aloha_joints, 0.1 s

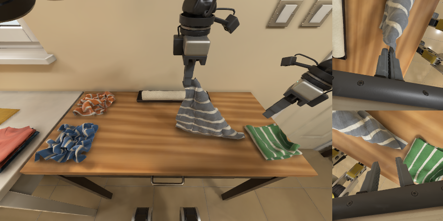R joints 116 81 -112 107 -70 83 -13, 387 -345 977, 4 31 -95, 61 -76 -22, 32. L joints 120 1 -101 76 -60 87 -19, 425 -62 1075, 3 0 -100, -100 2 -3, 2. Torso joints 384. Base. Head 0 46. Camera 121 0 1259, 70 0 -72, 0 -100 0
[2.094, 0.012, -1.769, 1.323, -1.048, 1.520, -0.338, 0.02, 2.025, 1.416, -1.948, 1.867, -1.216, 1.452, -0.224, 0.29, 0.384, 0.000, 0.000, 0.000, -0.001, 0.799]

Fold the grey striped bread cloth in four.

[2.143, 0.039, -1.748, 1.327, -1.053, 1.549, -0.348, 0.00, 2.003, 1.417, -1.935, 1.844, -1.160, 1.395, -0.376, 0.29, 0.384, 0.000, 0.000, 0.000, -0.001, 0.799]
